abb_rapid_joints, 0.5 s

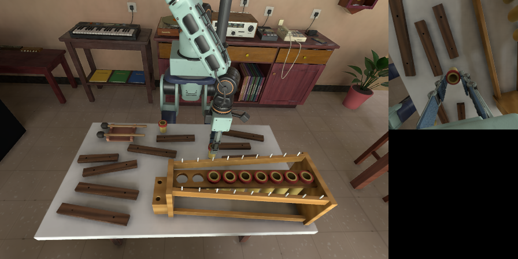R joints 28 52 47 124 -70 39 -19, 411 79 821, 0 -2 -100, 100 0 0, 38. Torso joints 392. Base. Camera 882 -42 1376, -71 6 -71, 3 100 5
MoveAbsJ [27.9,52.0,47.0,123.8,-70.3,38.7,-19.2], vmax, fine, tool0;
g_MoveTo 38.3;
Set_torso [391.8];
Set_base [0.0,0.0,0.0];

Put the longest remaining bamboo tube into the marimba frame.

MoveAbsJ [38.6,42.5,62.0,123.9,-54.6,48.3,-31.3], vmax, fine, tool0;
g_MoveTo 30.1;
Set_base [-0.1,0.1,0.0];
